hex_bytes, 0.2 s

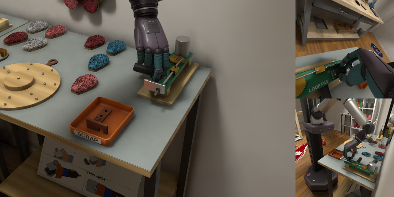R 38 441 702, 0 100 1, 28 1 -96, 18, tips 15 30 124, 24 62 125, 6 63 125, -10 43 56, -22 41 51. Base. Camera 519, 2 60 80, 100 -4 0

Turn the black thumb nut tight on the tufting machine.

7F97FD8007F981BD0AF79800800800800800800800800800800800800800800800800800800
